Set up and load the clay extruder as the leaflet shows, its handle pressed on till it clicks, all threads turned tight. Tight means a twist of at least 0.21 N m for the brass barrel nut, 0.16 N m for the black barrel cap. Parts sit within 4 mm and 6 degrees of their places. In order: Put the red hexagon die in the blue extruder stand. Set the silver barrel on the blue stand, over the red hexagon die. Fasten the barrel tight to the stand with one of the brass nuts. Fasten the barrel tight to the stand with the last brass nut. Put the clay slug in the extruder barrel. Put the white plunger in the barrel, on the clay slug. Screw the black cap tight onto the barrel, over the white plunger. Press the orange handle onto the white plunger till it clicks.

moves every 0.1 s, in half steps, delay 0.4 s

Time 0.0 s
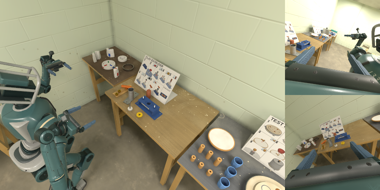C544 R431663380556530577575520437110e410713304 L362666478580507440441489420110e288730507

hold
R500494500 L500496500
R500482500e500482500 L500482500e500482500
R500466500e500466500 L500464500e500464500
R500452500e500452500 L500450500e502452501
R500444500e506444499 L500446500e502446504
R500448500e503448500 L500450500e500450503
R500456500e500456500 L500456500e500456500
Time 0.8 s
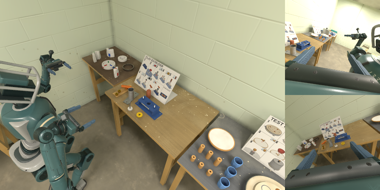C544 R432660380556530577575520437110e410711304 L362663479580507440441489420110e288729507

R500460500e497460500 L500460500e498460499
R500466500e494468501 L500466500e498464496
R500480500e494482501 L500480500e496478495
hold
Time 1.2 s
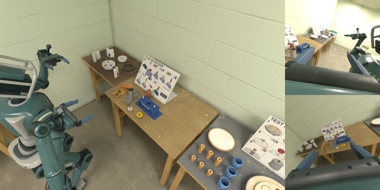C544 R432649380556530577575520437110e411700304 L362652479580507440441489420110e288718508

R500500500
hold
hold
L500482500
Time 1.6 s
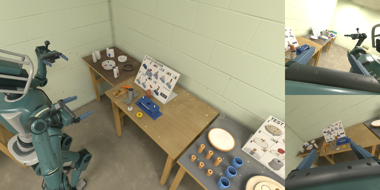C544 R431644380556530577575520437110e410693304 L362646478580507440441489420110e288711507

L500462500
L498444499
L498438499
L500446500
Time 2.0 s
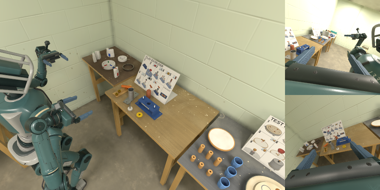C544 R431644380556530577575520437110e410694304 L362646479580507440441489420110e288711507

L500462500
L500480500
hold
hold
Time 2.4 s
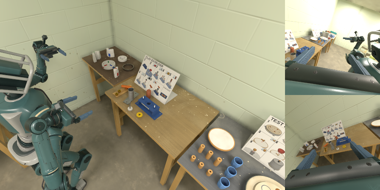C544 R431644380556530577575520437110e410694304 L362635478580507440441489420110e291703511

hold
hold
B501502497
B502505494
B503508490
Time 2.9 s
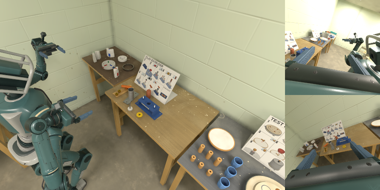C544 R431644380556530577575520437110e410694304 L362632478580507440441489420110e292698512

B504510487
B505512483
B506514480
B507516477
B508519475
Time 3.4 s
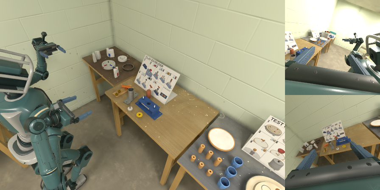C544 R430644380558530576574520436110e408694304 L362632479579507439440489421110e293698514

B509521472
B510523469
B511525465
B512527463
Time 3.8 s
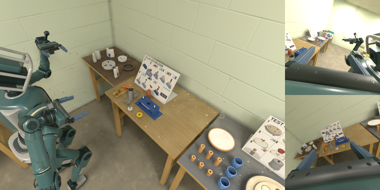C544 R427644380561530573571520433110e399694305 L363632482576507435436489424110e296698521

B512529460
B513531458
B514532456
B515534454
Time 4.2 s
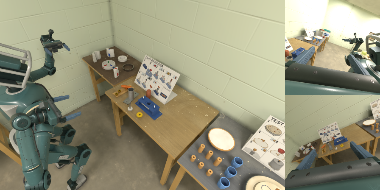C544 R420644380567530568565520427110e386694308 L365632487570507429430489430110e302698532

L502500501 B516535452
B516536450
B517537449
B517538447
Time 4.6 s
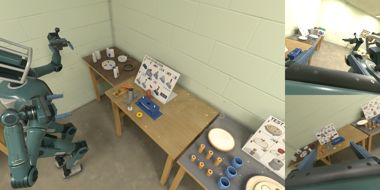C544 R410644380575530560556520420110e367694313 L369632493561507421422489438110e312698546

B518539446
B518540445
B518541445
B518541444
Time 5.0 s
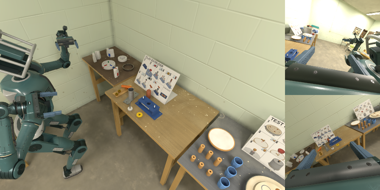C544 R398644383583530547543520412110e347694322 L375632501548507413413489452110e326698561

B519541443
B519541442
B519541443
B519541444
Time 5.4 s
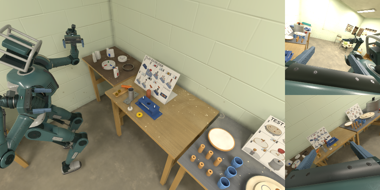C544 R386644388590530533528520406110e326694336 L382632508533507406407489466110e343698575

B519541444
B518541444
B518540445
B518539446
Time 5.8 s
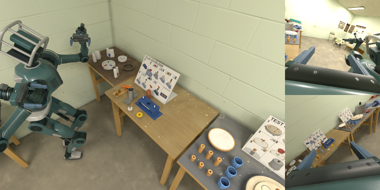C544 R375644394594530518512520403110e307694353 L391632514517507402402489482110e363698586

B517538447
B517537448
B516536450
B516535452
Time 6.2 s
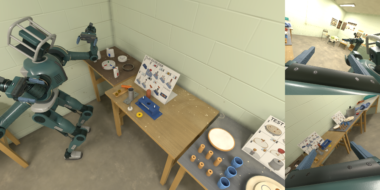C544 R366644402595530504498520402110e292694373 L399632518503507400401489496110e384698594

B515534454
B514532456
B513530459
B512529461
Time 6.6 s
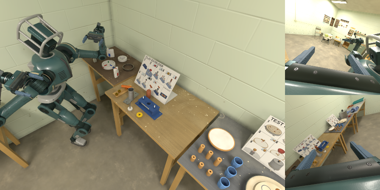C544 R358644412595530488482520404110e281694393 L410632520486507401401489513110e405698598

B512527463
B511525466
B510523469
B508521472
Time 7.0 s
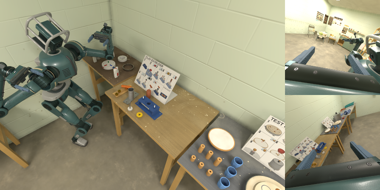C544 R352644421593530476470520407110e273694412 L418632522474507404404489525110e423698599

B508519474
B507516478
B506514481
B505512484
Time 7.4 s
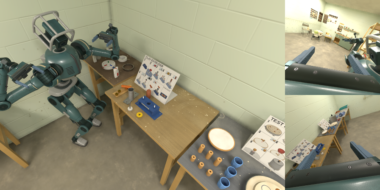C544 R349644428590530467460520410110e269694427 L424632522464507407407489535110e437698598

B504509487
B503507491
B501504494
hold
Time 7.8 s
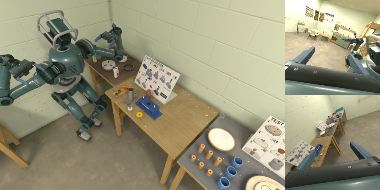C544 R347644432587530462455520413110e268694438 L428632521459507409409489540110e447698597

hold
hold
hold
hold
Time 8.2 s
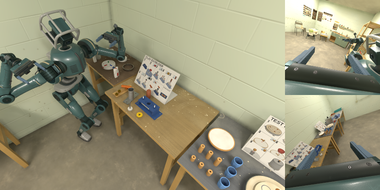C544 R346644435586530459452520415110e267694442 L430632521456507411411489544110e451698596

hold
L508512513503498500500
L516526529504496501500
L527540547509494502500
L536552559514492501500
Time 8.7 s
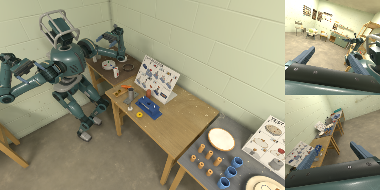C544 R346644435586530458452520415110e267694442 L430632521455507411411489544110e451698596

L548566570520488503500
L556576576525482503500
L562580581528480503500e460520580
L565582580530478503500e460512575
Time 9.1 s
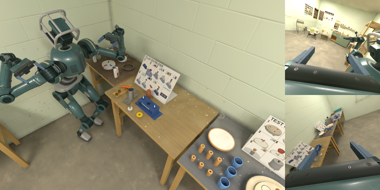C544 R346644435586530458452520415110e267694442 L432635525457509410410487542110e449701601

L567584577532474504500e458506571
L570586577533470502471e456502569
L573586576533468502500
L574584575532466504500
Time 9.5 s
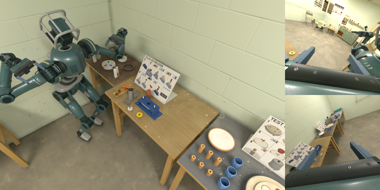C544 R346644435586530458452520415110e267694442 L442649540466522408407480530110e442706618

L577584574532464504500
L578584573533462502500
L579584571532460501500
L580584570530460500500e475498524
